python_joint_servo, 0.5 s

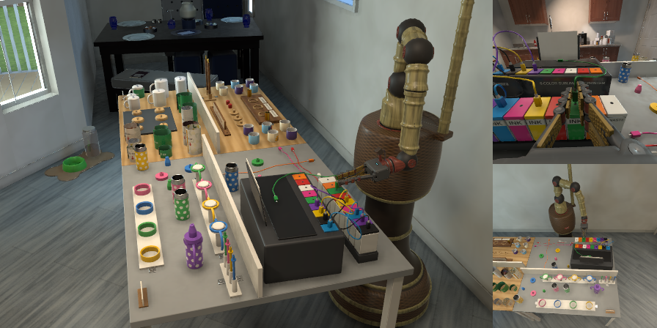R joints -42 3 82 86 -112 76 -9, 539 118 166, 89 -41 -18, -42 -91 1, 11. Torso joints 287. Base. Camera 1840 1162 1102, -55 -69 -47, -78 63 -1
arm.servo_j([-0.729, 0.060, 1.428, 1.496, -1.948, 1.333, -0.156])
arm.gripper.move(0.011)
torso.move(0.287)
base.move(0.000, 0.000, 0.000)

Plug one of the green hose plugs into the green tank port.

arm.servo_j([-0.724, 0.084, 1.435, 1.476, -1.959, 1.323, -0.143])
arm.gripper.move(0.000)
